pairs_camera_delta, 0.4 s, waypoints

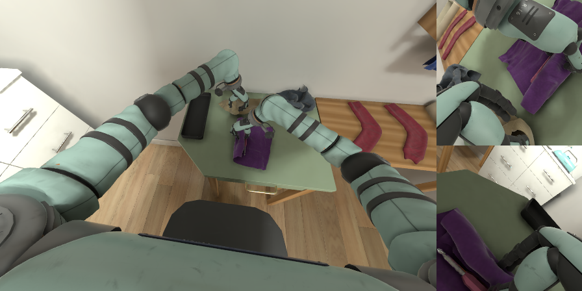R 94 -38 632, 8 47 88, -99 -8 14, 24, tips 11 13 105, 17 47 107, 4 54 105. L 77 -169 646, -22 35 91, -96 -25 -14, 30, tips 13 -18 104, 18 -60 105, 4 -61 105. Base. Camera 1333, -2 -47 -88

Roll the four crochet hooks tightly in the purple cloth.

R: position x=+3 y=-7 z=-20 rotation rx=+0.5 ry=-2.1 rz=+1.1 grip=+2 thumb thumb_x=+0 thumb_y=+1 thumb_z=-1 index index_x=+0 index_y=+4 index_z=+0 middle middle_x=+0 middle_y=+3 middle_z=+0 | L: position x=+0 y=+0 z=+0 thumb thumb_x=+0 thumb_y=+0 thumb_z=+0 index index_x=+0 index_y=+0 index_z=+0 middle middle_x=+0 middle_y=+1 middle_z=-1 | base forward=+0 left=+0 turn_left=+0.0
